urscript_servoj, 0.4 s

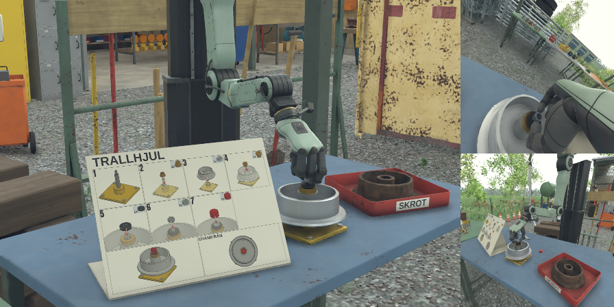R joints -9 2 101 1 -64 -2, 591 98 129, 3 0 -100, 98 18 3, 12, tips 22 34 128, 24 78 130, 8 52 89, -14 48 79. Torso joints 827. Base. Camera 2029 -529 614, -93 27 -25, 28 96 0
servoj([-0.1498, 0.0294, 1.7632, 0.0111, -1.1146, -0.0342])
rq_move(228)
set_thumb([0.022, 0.034, 0.128])
set_index([0.024, 0.078, 0.130])
set_middle([0.008, 0.052, 0.089])
set_ring([-0.014, 0.048, 0.079])
set_torso([0.827])
set_base([0.000, 0.000, 0.0000])

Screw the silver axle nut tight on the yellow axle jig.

servoj([-0.0136, 0.1001, 1.6741, 0.4068, -1.2188, -0.6594])
rq_move(227)
set_index([0.023, 0.078, 0.130])
set_ring([-0.014, 0.048, 0.080])
set_base([0.000, 0.000, -0.0003])
